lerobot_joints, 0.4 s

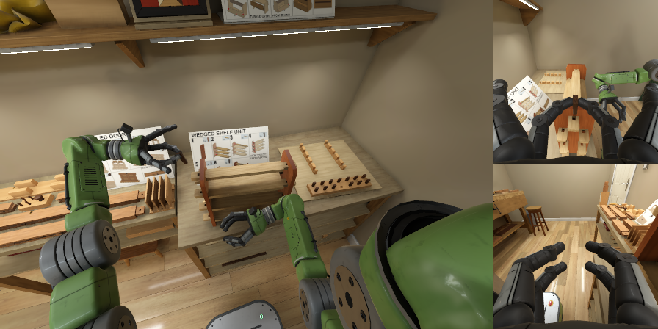R joints 16 -39 74 45 118 -128 31, 381 -36 985, 0 97 -26, 100 0 0, 30, tips 18 -23 146, 18 23 146, -18 23 146, -18 -23 146. L joints 11 25 60 15 139 -142 63, 587 58 1239, -14 -98 -17, -99 14 0, 126, tips 18 102 129, 18 -101 130, -18 -10 146, -18 10 146. Torso joints 806. Base. Head -18 48. Camera 109 -20 1651, 64 -21 -74, -31 -95 0
{"right_j1.pos": 15.5, "right_j2.pos": -39.4, "right_j3.pos": 73.5, "right_j4.pos": 45.3, "right_j5.pos": 117.5, "right_j6.pos": -127.6, "right_j7.pos": 30.9, "right_grip.pos": 24, "right_thumb_x.pos": 18.4, "right_thumb_y.pos": -23.2, "right_thumb_z.pos": 146.1, "right_index_x.pos": 18.4, "right_index_y.pos": 22.7, "right_index_z.pos": 146.4, "right_middle_x.pos": -18.4, "right_middle_y.pos": 22.6, "right_middle_z.pos": 146.0, "right_ring_x.pos": -18.4, "right_ring_y.pos": -23.0, "right_ring_z.pos": 146.3, "left_j1.pos": 10.8, "left_j2.pos": 25.3, "left_j3.pos": 60.5, "left_j4.pos": 14.8, "left_j5.pos": 139.2, "left_j6.pos": -142.4, "left_j7.pos": 63.5, "left_grip.pos": 100, "left_thumb_x.pos": 18.4, "left_thumb_y.pos": 101.7, "left_thumb_z.pos": 129.4, "left_index_x.pos": 18.4, "left_index_y.pos": -100.6, "left_index_z.pos": 130.1, "left_middle_x.pos": -18.4, "left_middle_y.pos": -10.1, "left_middle_z.pos": 145.7, "left_ring_x.pos": -18.4, "left_ring_y.pos": 9.9, "left_ring_z.pos": 145.8, "t1.pos": 805.6, "forward.pos": 0.0, "left.pos": 0.0, "turn_left.pos": 0.0, "pan.pos": -18.0, "tilt.pos": 47.9}

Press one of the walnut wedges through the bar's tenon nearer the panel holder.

{"right_j1.pos": 15.7, "right_j2.pos": -39.2, "right_j3.pos": 73.5, "right_j4.pos": 45.0, "right_j5.pos": 117.7, "right_j6.pos": -127.9, "right_j7.pos": 30.9, "right_grip.pos": 23, "right_thumb_x.pos": 18.3, "right_thumb_y.pos": -23.7, "right_thumb_z.pos": 146.0, "right_index_x.pos": 18.4, "right_index_y.pos": 22.4, "right_index_z.pos": 146.3, "right_middle_x.pos": -18.4, "right_middle_y.pos": 22.3, "right_middle_z.pos": 145.9, "right_ring_x.pos": -18.4, "right_ring_y.pos": -23.9, "right_ring_z.pos": 146.0, "left_j1.pos": 10.6, "left_j2.pos": 25.3, "left_j3.pos": 60.4, "left_j4.pos": 14.9, "left_j5.pos": 138.9, "left_j6.pos": -142.1, "left_j7.pos": 63.4, "left_grip.pos": 100, "left_thumb_x.pos": 18.4, "left_thumb_y.pos": 101.8, "left_thumb_z.pos": 129.4, "left_index_x.pos": 18.4, "left_index_y.pos": -101.0, "left_index_z.pos": 129.7, "left_middle_x.pos": -18.4, "left_middle_y.pos": 3.3, "left_middle_z.pos": 139.9, "left_ring_x.pos": -18.4, "left_ring_y.pos": -4.4, "left_ring_z.pos": 139.2, "t1.pos": 805.6, "forward.pos": -2.3, "left.pos": 22.0, "turn_left.pos": 0.3, "pan.pos": -18.0, "tilt.pos": 47.9}
